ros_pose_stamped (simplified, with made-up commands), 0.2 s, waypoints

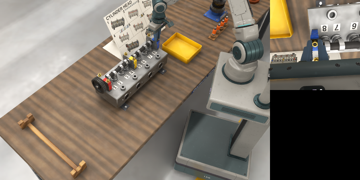R 527 -93 205, -1 0 -100, 36 93 0, 12. Base. Camera 246 1096 1312, 20 -57 -80, -94 -33 0
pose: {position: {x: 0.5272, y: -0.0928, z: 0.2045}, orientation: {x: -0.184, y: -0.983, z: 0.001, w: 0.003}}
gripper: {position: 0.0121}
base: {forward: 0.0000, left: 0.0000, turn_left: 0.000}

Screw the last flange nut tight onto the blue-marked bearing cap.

pose: {position: {x: 0.5273, y: -0.0928, z: 0.2045}, orientation: {x: -0.411, y: -0.912, z: 0.002, w: 0.002}}
gripper: {position: 0.0061}
